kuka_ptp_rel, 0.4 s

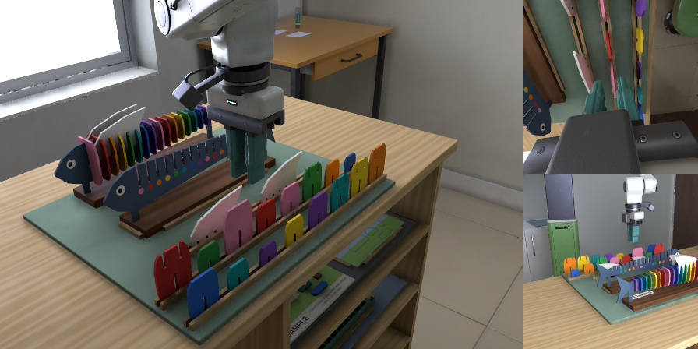R joints -104 78 114 96 -75 -68 68, 579 342 937, 0 0 -100, -91 -41 0, 20. Torso joints 583. Camera 25 604 1259, 78 -40 -48, -47 -88 -2

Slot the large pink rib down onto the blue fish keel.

PTP_REL {A1 -0.33, A2 0.08, A3 -0.07, A4 -1.26, A5 -0.92, A6 0.16, A7 3.26}
